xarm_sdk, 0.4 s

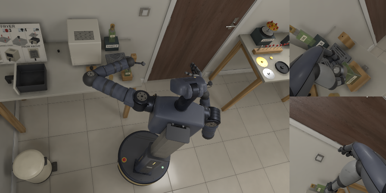R 465 -95 1173, 44 89 10, 90 -43 -11, 96, tips 15 -12 123, 21 106 124, 4 106 125, -13 107 122, -28 104 102. L 480 345 999, -1 1 -100, -99 -16 1, 32, tips 16 -23 124, 23 -69 125, 6 -71 125, -10 -40 60, -21 -40 54. Base. Camera -513 317 2351, 49 -9 -87, 15 -97 18
right.set_servo_cartesian([464.9, -95.3, 1172.6, -46.8, -81.6, -69.0])
right.set_gripper_position(850)
right.move_thumb(14.9, -12.0, 123.1)
right.move_index(21.1, 105.6, 124.2)
right.move_middle(3.9, 106.3, 125.3)
right.move_ring(-12.6, 106.7, 121.6)
right.move_little(-28.2, 104.4, 102.2)
left.set_servo_cartesian([480.2, 345.1, 999.4, 179.7, 0.4, -80.6])
left.set_gripper_position(285)
left.move_thumb(16.1, -23.3, 124.2)
left.move_index(23.4, -69.4, 125.3)
left.move_middle(5.6, -71.4, 125.4)
left.move_ring(-9.6, -40.0, 59.7)
left.move_little(-21.3, -39.9, 54.2)
base.move(0.0, 0.0, 0.0)

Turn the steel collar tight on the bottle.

right.set_servo_cartesian([465.2, -95.3, 1172.5, -46.9, -81.6, -68.9])
left.set_servo_cartesian([480.6, 346.5, 999.0, 179.9, 0.2, -117.1])
left.set_gripper_position(152)
left.move_thumb(14.7, -38.3, 121.1)
left.move_index(22.6, -63.0, 124.1)
left.move_middle(5.7, -62.7, 123.3)
left.move_ring(-9.6, -41.0, 56.7)
left.move_little(-21.3, -40.9, 52.2)
